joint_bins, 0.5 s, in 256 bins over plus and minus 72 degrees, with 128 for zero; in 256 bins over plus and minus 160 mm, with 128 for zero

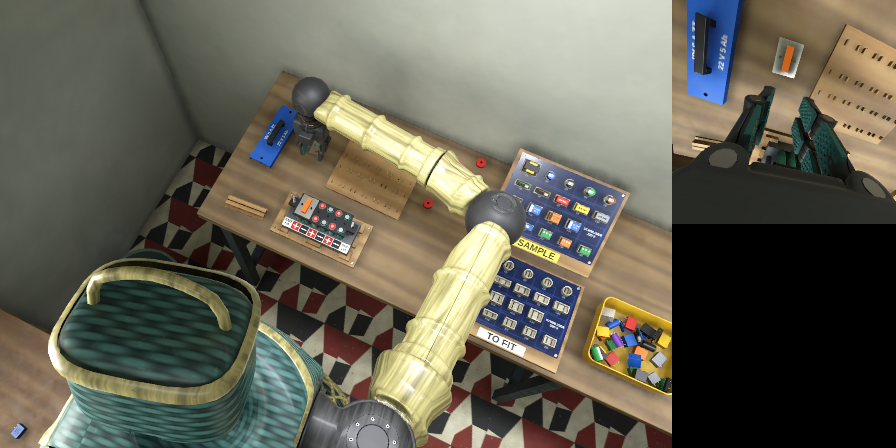R joints 74 16 90 89 75 86 76, 723 118 905, -1 -1 -100, -5 -100 1, 34. Torso joints 786. Base. Camera 64 -168 2269, 33 11 -94, 34 -94 1

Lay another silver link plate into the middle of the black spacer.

126 121 126 108 128 122 115 79 128 128 128 128
